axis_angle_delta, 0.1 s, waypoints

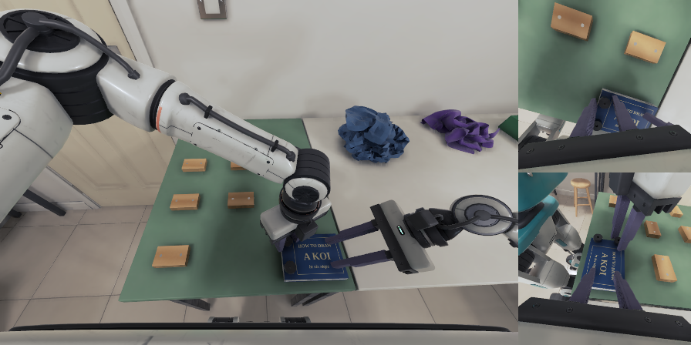R 286 -182 43, -1 68 -74, 100 2 0, 44. L 312 -70 45, 0 -1 -100, 47 -88 1, 38. Base. Head 0 50. Camera 146 0 508, 64 0 -77, 0 -100 0

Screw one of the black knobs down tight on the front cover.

right position: 0.0 -0.1 -0.4; rotation: -0.98 0.00 -0.19 0.4
left position: 0.0 -0.1 0.0; rotation: 0.00 0.00 1.00 39.4
base: 0.0 0.0 0.0
head: -0.5 -0.2
